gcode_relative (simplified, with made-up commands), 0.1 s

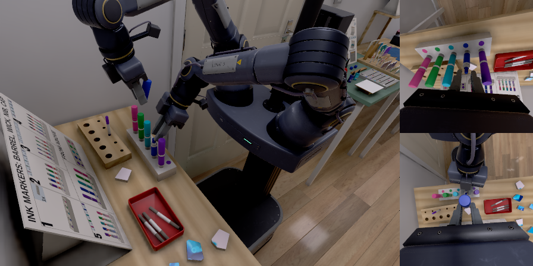R 512 -82 279, -32 2 -95, 7 100 0, 19. L 462 -78 131, 45 -14 -88, 30 95 1, 21. Base. Camera 760 401 631, -54 -54 -65, -77 62 12

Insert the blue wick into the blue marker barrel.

T1 G91 G1 X-7.7 Y-0.1 Z-22.5 A0.1 B3.4 C0.0 S0.0
T2 G91 G1 X-9.0 Y6.0 Z-1.0 A-0.9 B-4.8 C2.1 S21.1
